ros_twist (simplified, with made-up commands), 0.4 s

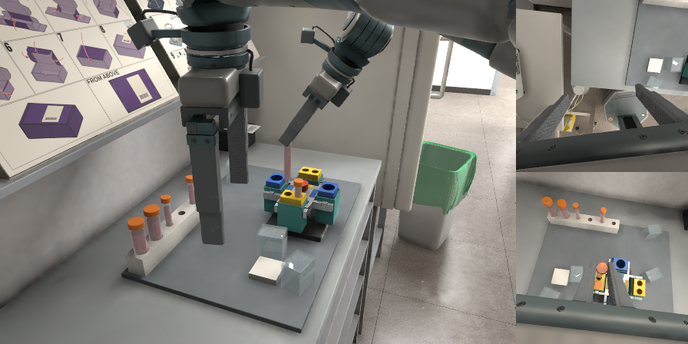R 596 -177 1165, 54 -13 -83, -24 -97 0, 20. L 635 205 1231, 0 0 -100, 0 -100 0, 128. Base. Camera 523 620 1484, 15 -88 -45, -99 -16 -2

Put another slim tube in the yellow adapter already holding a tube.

right_twist: {linear: {x: 0.000, y: 0.000, z: -0.030}, angular: {x: 0.00, y: 0.00, z: 0.00}}
right_gripper: {position: 0.017}
left_twist: {linear: {x: 0.001, y: 0.000, z: -0.001}, angular: {x: 0.00, y: 0.00, z: 0.00}}
left_gripper: {position: 0.128}
cmd_vel: {linear: {x: 0.000, y: 0.000}, angular: {z: 0.000}}
